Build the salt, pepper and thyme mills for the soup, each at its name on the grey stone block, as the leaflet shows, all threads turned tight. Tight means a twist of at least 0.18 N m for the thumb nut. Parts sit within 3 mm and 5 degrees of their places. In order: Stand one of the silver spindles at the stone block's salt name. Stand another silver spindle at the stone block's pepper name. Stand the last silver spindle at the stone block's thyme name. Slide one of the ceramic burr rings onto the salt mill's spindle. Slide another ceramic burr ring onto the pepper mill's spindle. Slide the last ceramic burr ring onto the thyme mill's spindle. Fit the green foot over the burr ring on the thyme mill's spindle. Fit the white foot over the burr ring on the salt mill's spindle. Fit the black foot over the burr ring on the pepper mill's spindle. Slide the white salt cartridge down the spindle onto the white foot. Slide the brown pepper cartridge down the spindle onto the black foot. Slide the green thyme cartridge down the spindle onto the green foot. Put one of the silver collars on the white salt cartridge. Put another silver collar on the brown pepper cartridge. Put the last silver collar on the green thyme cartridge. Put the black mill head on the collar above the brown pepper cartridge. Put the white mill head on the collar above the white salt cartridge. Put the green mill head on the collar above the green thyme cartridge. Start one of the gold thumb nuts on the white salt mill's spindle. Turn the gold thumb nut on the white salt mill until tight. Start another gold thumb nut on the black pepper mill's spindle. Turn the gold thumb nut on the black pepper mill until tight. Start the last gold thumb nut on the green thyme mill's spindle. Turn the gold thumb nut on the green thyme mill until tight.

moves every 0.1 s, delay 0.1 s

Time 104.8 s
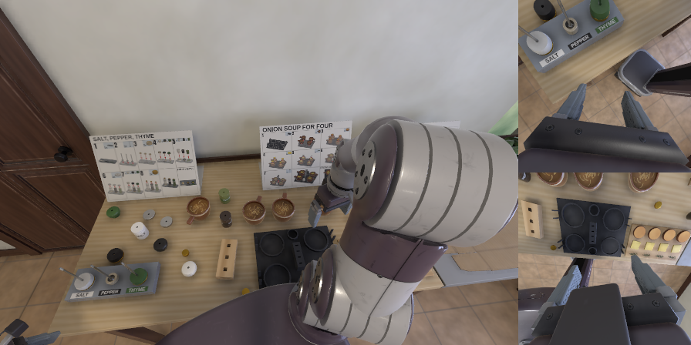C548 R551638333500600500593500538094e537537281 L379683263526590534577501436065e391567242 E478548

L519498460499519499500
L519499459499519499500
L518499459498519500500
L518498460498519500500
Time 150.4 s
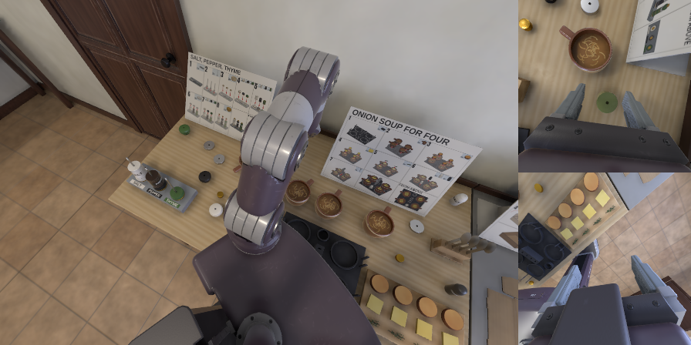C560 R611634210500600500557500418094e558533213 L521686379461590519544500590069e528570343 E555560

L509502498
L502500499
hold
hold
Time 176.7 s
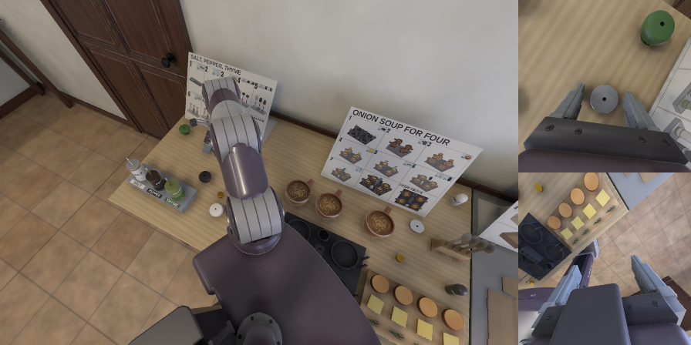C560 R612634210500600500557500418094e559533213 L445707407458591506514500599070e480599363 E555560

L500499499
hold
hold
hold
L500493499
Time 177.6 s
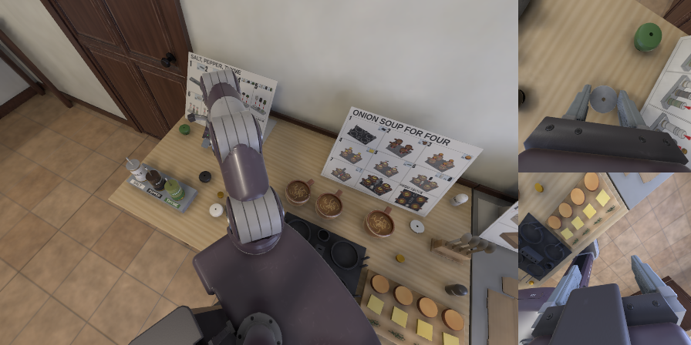C560 R612634210500600500557500418094e559533213 L445698406458591506514500599049e481594361 E555560

L491450483499496500500
L484457471499494500500
L478465462499493500500
L473474456499492500500
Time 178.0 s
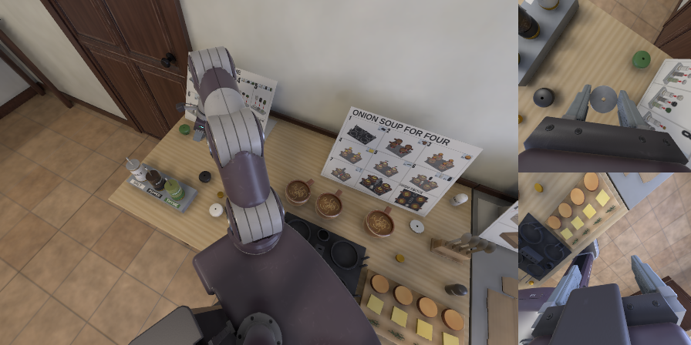C560 R612634210500600500557500418094e559533213 L440679398458591504508499600049e479576355 E555560

L472479453499491500500
L472482451499491500500
L472482452499491501500
L472482451499490501500
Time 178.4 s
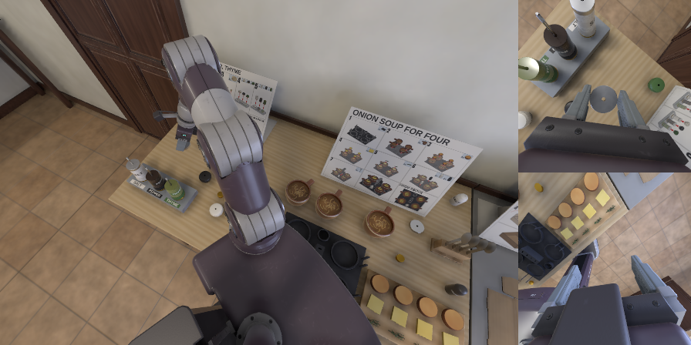C560 R612634210500600500557500418094e559533213 L428671379458591499496499600049e474565344 E555560

L473481452500490500500
L474483455500492500500
L477485460499493500500
L483488469499494501500
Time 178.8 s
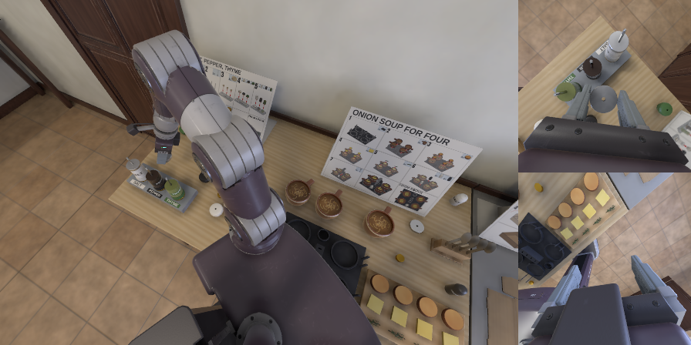C560 R612634210500600500557500418094e559533213 L417664361459591494484499599049e468558332 E555560

L490492481499496501500
L495496491
hold
hold
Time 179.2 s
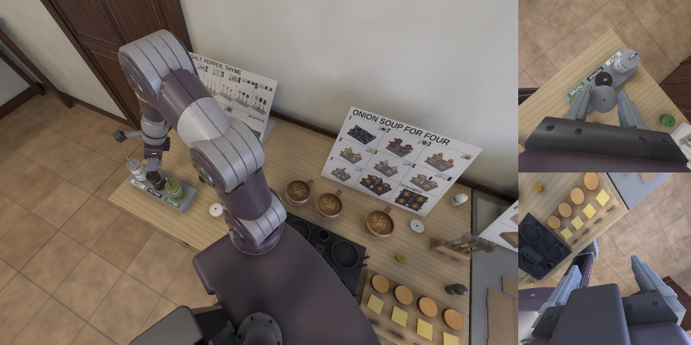C560 R612634210500600500557500418094e559533213 L413661354458591491479500598049e467555327 E555560

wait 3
L502498499
hold
L502499500
hold
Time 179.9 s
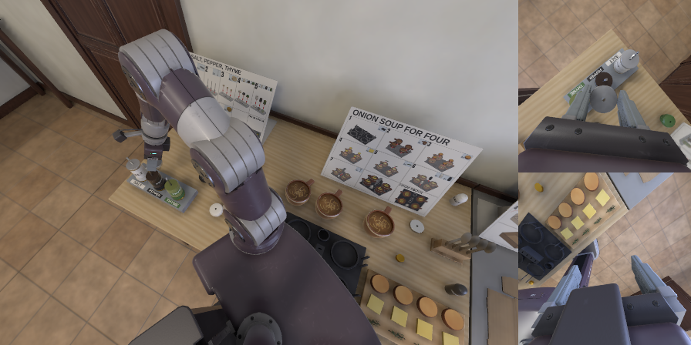C560 R612634210500600500557500418094e559533213 L413661354458590491479500598049e467555327 E555560

hold
hold
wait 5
L495499498
L489500496
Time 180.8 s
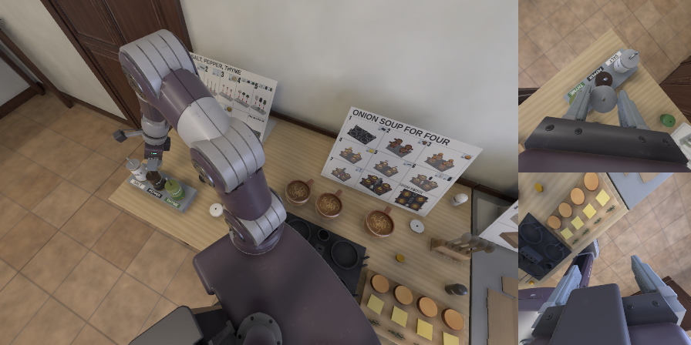C560 R612634210500600500557500418094e559533213 L413661354458590491479500598049e467555327 E555560

L482501495
L478501495
L483503496
L492503498
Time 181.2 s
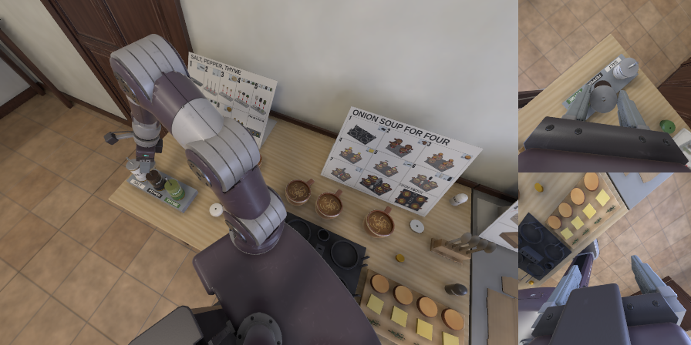C560 R612634210500600500557500418094e559533213 L406662352459591491479500598049e462557327 E555560

L499504499
L501504499
L501503499
L501502500
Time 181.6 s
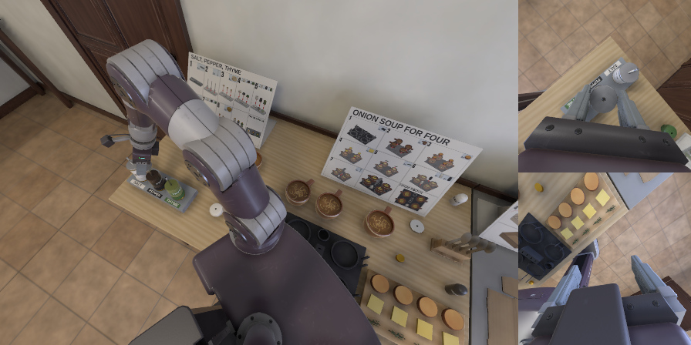C560 R612634210500600500557500418094e559533213 L404664352458591491479500598049e460559327 E555560

hold
hold
hold
L502506499
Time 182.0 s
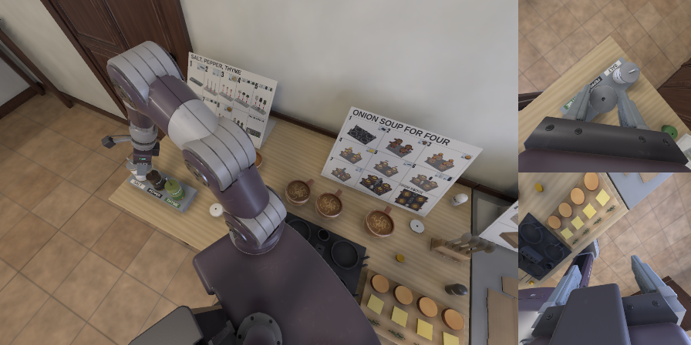C560 R612634210500600500557500418094e559533213 L404665352458591491479500598049e460560328 E555560

L501514499
L501523499
L501528499
L501523500
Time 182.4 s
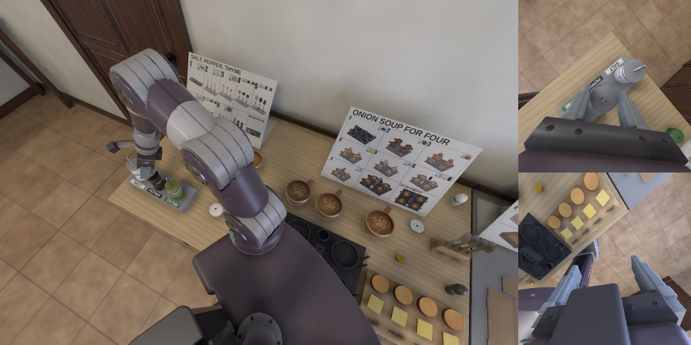C560 R612634210500600500557500418094e559533213 L404673352459591491479500598049e458563329 E555560

L502514500
L502505499
hold
hold
